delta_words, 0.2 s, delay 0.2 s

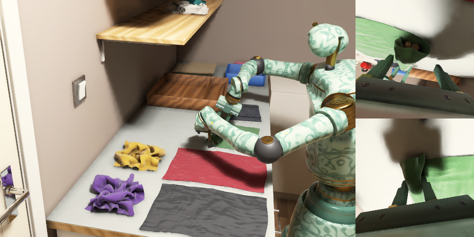R 219 717 1640, -34 94 8, 91 35 -22, 31. L 165 705 1506, 17 64 75, -97 0 23, 97. Base. Camera 740, 1 39 92, 100 -3 0

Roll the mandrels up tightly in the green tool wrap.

R right 0 close 1 L right 2 up 1 near 2 tipnear 14 tipleft 3 close 8 B500500500
